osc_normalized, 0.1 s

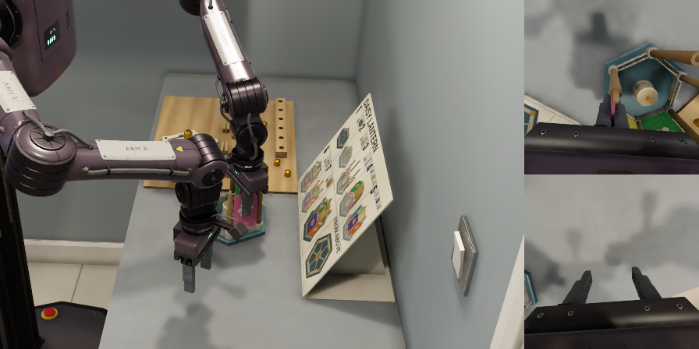R 481 -232 95, -1 0 -100, -19 -98 0, 64. L 525 20 77, 0 0 -100, -64 77 1, 2. Base. Camera 768 -1345 1123, -12 82 -57, 98 18 4

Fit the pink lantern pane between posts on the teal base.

[0.000, 0.000, 0.000, 0.000, 0.000, 0.000, -0.16, 0.000, 0.000, 0.000, 0.000, 0.000, 0.000, 0.49, 0.000, 0.000, 0.000]
